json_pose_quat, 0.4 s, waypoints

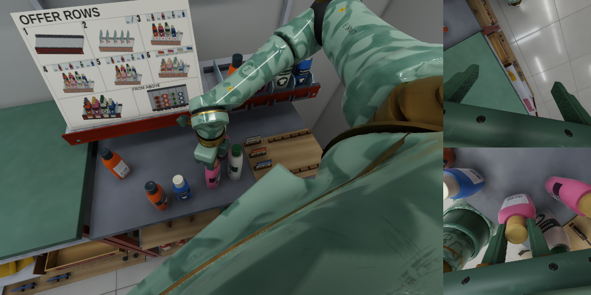R 326 -216 943, 0 0 -100, 50 -86 1, 29. L 325 379 1350, 1 1 -100, -43 90 0, 110. Base. Head -41 56. Camera 91 -46 1455, 42 -36 -83, -66 -75 0
{"right": {"position": [0.326, -0.216, 0.943], "rotation": [0.002, 0.966, 0.260, 0.002], "gripper": 0.029}, "left": {"position": [0.325, 0.379, 1.350], "rotation": [0.004, -0.221, 0.975, 0.002], "gripper": 0.110}, "base": [0.000, 0.000, 0.000], "head": [-0.717, 0.986]}

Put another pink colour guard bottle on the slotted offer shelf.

{"right": {"position": [0.330, -0.218, 0.976], "rotation": [-0.004, 0.968, 0.251, 0.002], "gripper": 0.000}}
